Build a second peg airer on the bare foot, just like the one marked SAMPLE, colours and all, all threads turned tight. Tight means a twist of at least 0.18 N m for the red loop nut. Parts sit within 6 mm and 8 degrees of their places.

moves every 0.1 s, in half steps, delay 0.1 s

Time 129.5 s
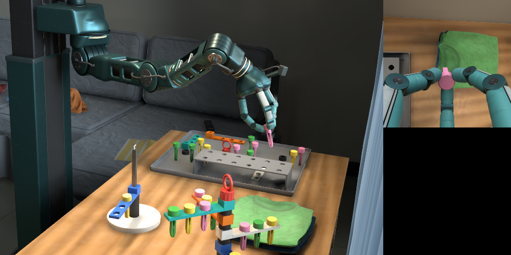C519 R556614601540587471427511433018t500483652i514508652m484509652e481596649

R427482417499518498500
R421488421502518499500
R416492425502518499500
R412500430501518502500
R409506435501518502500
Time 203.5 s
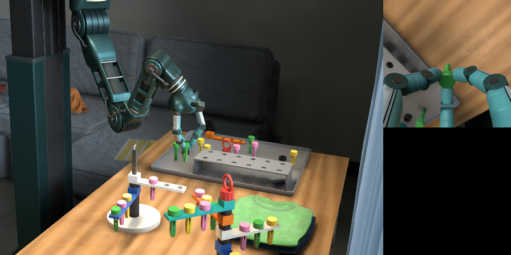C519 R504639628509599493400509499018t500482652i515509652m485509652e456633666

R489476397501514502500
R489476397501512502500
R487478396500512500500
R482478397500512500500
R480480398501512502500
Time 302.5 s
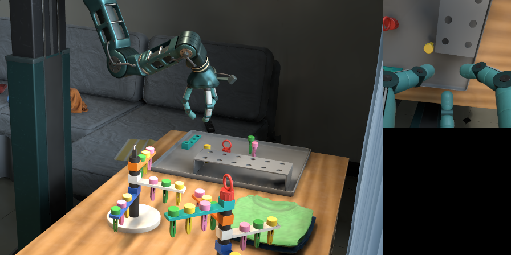C519 R517631670504600498438501421041t500472652i525514652m475514652e452596690

R485548595500446500500
R479548594500446500500
R474550593500444500500
R469552589500444500500
R465550585500444500500
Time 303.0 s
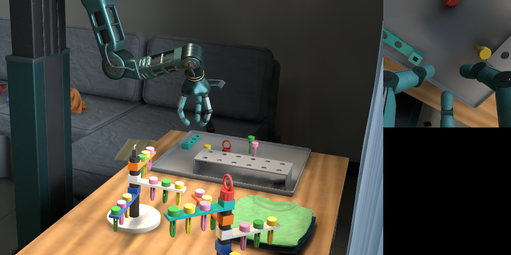C519 R511645696504600499485500401041t500472652i525514652m475514652e446600701

R467542571500452500500
R473532554502462499500
R484518529502478499500
hold
R500500500
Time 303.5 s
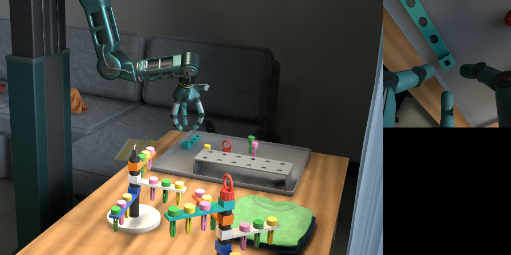C519 R505653710505600500519499402041t500472652i525514652m475514652e441602707

R502500499
R502504499
R502520499501500504500
R500538500499500508500
R503548500500500507500
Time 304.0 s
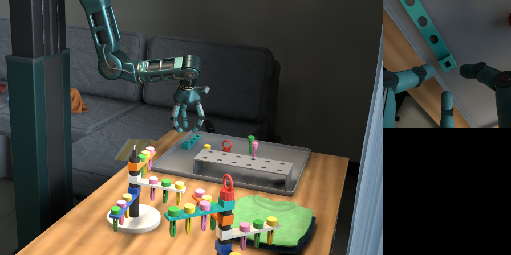C519 R505656710503600501519500402041t500472652i525514652m475514652e442602706

R503550500501500504500
R500546500
R500540500
R500524500
hold
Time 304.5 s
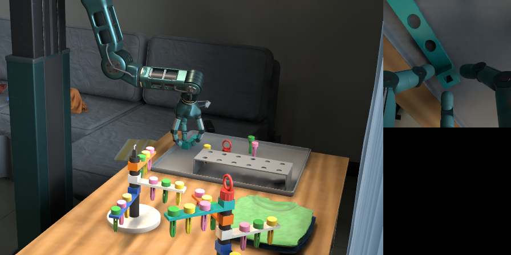C519 R505668710500600500519500402041t500472652i525514652m475514652e445601706

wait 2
Rt500504500i496498500m503498500
hold
Rt500504500m503498500
Rt500504500i496498500m503498500
Rt500504500m503498500
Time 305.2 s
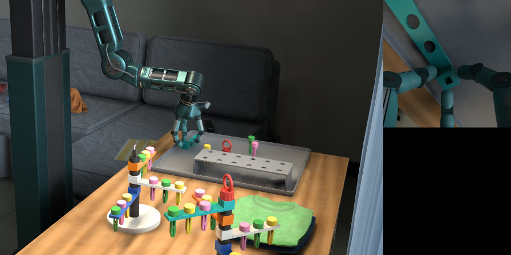C519 R505668710500600500519500402033t500476652i521512652m478513652e445601706

Rt500504500i496498500m503498500
Rt500499500i496498500m499500500
Rt500502499i498499499m502499499
Rt500505498i494497497m507496497
Rt500508497i493496496m510494496
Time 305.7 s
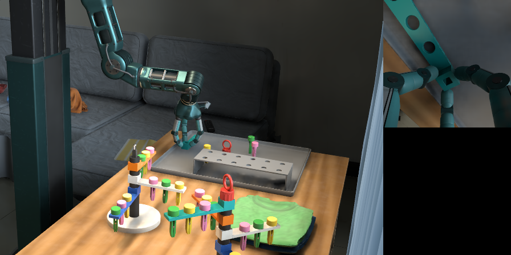C519 R505668710500600500519500402029t500477652i518510652m479512652e445601706

Rt500506498i495497498m508495497
Rm507496497
hold
Rt500506498i495497498m507495497
Rm507495497
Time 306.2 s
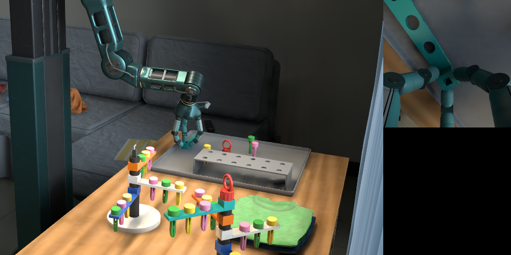C519 R505668710500600500519500402026t500479652i517510652m480511652e445601706

R503490493498498497500i495497497m508495496
R510470480494496492500t500507497m508494496
R521456458488490479500m508494496
R533454434481482467500m508494497
R537454419475476462500i494496497m508494496
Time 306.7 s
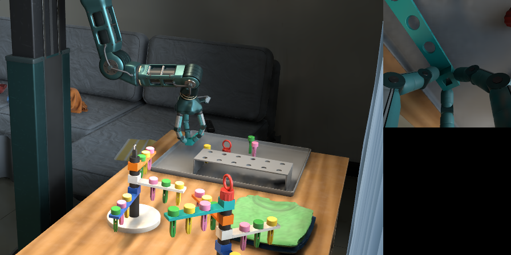C519 R509662703511599494524492403026t500479652i517510651m480511652e443601706

R537450411472474461500t500508497i493496497m509493496
R533446412469474463500m509493496
R529442414467476467500m509493495
R526438417466476473500m509492495
R523434416464476477500m509492495
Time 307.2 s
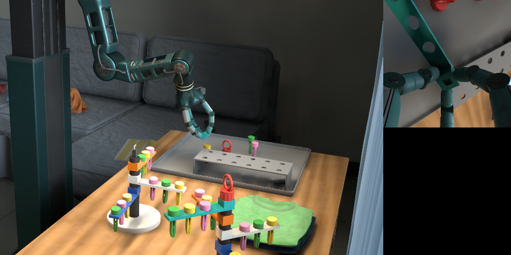C519 R519647680546586476537457418025t500479652i517510651m480511652e439602704

R518432415462476481500m509492496
R513432416461478484500m509492496
R513432416462478488500m509492496
R511432416463478493500m509492495
R508430415462480495500t500509496m509492495
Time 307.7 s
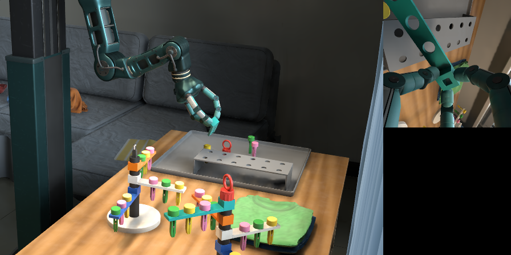C519 R523628657565566462544427447025t500479652i516510651m480511652e440601701

R504432413462480498500m509492495
R501434410464480504500m508492495
R499436410464482509500m508492495
R493440409465484513500m509492496
R489444407467484516500i494496498m509491496
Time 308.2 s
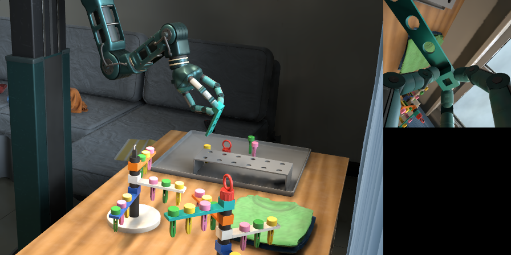C519 R524610633571554455553417482025t500479652i517510651m480511651e447598692

R484446403471484521500m509491496
R478450402474484526500m509491495
R471458402481486531500i494496497m509491495
R466462401484486536500i494496497m509491495
R458466402488486538500i494496497m509491495
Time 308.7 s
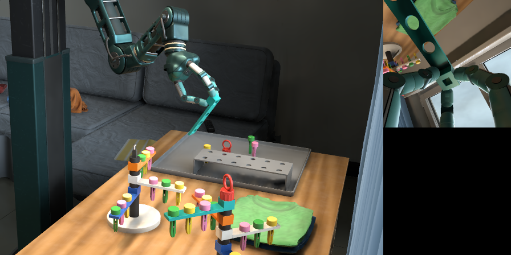C519 R518598607565560453571431510025t500479652i517510652m480511652e455590677

R449470406495488541500m509491495
R441472412500488544500m509491495
R432474416507488547500m509491495
R423476425515488548500i495496497m509491495
R416476435522488548500i495496497m509491495
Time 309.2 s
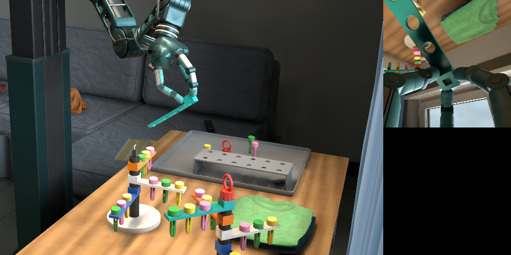C519 R502591583542582461591463521025t500479652i517510652m480511652e460573658

R410472451530488548500m509491495
R403468469536488550500m509491495
R409468484539490543500i495496498m509491495
R426472497535492534500m509491495
R452480502524494522500m509490495
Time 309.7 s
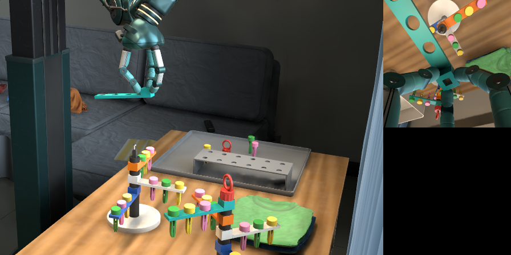C519 R477584574507599492597496525025t500479652i517510651m480511652e460547640

R480490502511498512500m509490495
R496498501502500503500m509490495
Rm509490495
Rm509490495
Ri495496498m509490495
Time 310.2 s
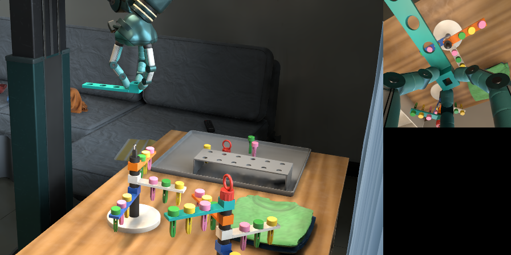C519 R472582574499600500596501527025t500479652i517510652m480511652e460537637

Ri495496498m509490495
R501508502i495496498m509490495e501510502
R501520502m509490495e501522502
R501536502i495496497m509490495e500536500
R500546500i495496497m509490495e500544500
R500554500i495496498m509490495e500548500
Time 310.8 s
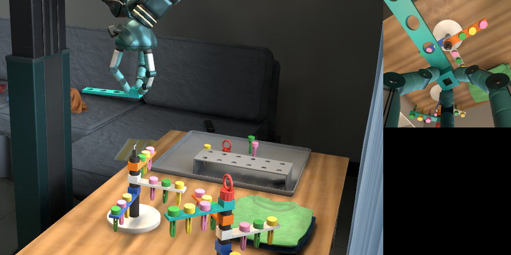C519 R472586575499600500596501527025t500479652i517510652m480511652e460542637

R500550500i496497498m509490495e500546500
R500544500i496497498m509490495e500544500
R500542500i496497498m508490495e500544500
R500542500i496497498m508490495e500544500
R500544500i496497498m509490495e500546500
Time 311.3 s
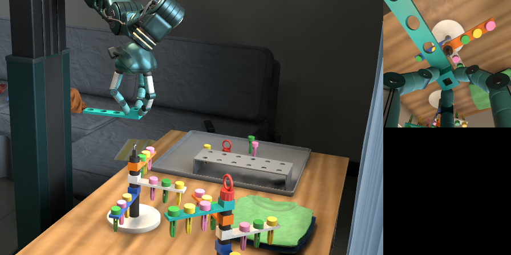C519 R472599574499600500596501527025t500479652i517510652m480511652e460554637

R500546500i496497498m508490495e500546500
R500544500i496497498m508490495e500546500
R500534500i496497498m508490495e500542500
R500520500t499509496i496497498m508490495e500526500
Rt499509496i496497498m508490495
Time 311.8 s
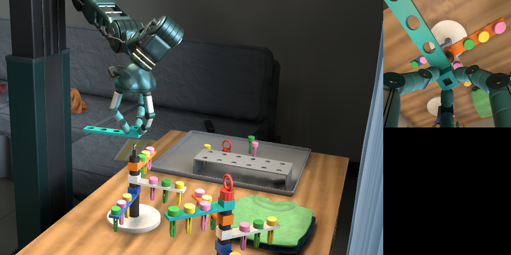C519 R472611574499600500596501527025t500479652i517510652m480511652e460566637

Rt499509496i496497498m508490495
Ri496497498m508490495
Ri496497498m508490495
Ri496497498m508490495
R500502503i496497498m508490495
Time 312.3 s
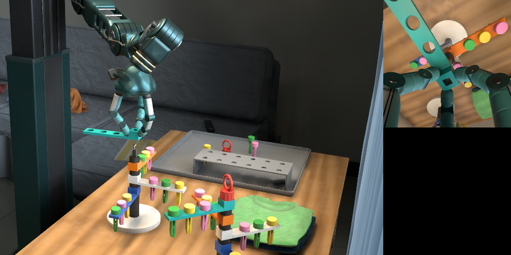C519 R472612574499600500596501527025t500479652i517510652m480511652e460567637

R498506504501500502500i496497498m508490495
R496514505502500503500i496497498m508490495
R498524504i496497498m508490495
R498532501i496497498m508490495
R500534500i496497498m508490495
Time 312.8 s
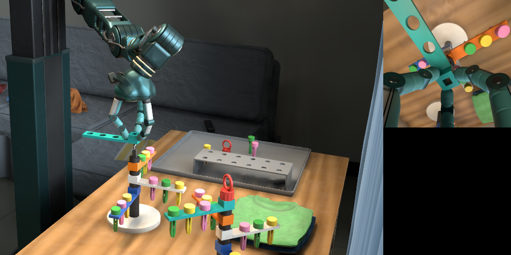C519 R472616575498600501596502527025t500479652i517510652m480511652e460569637

R500534500t499509496i496497498m508490495
R500536500t499509496i496497498m508490495
R498532501i496497498m508490495
R498520501t499509496i496497498m508490496
Rt499509496i496497498m508490496
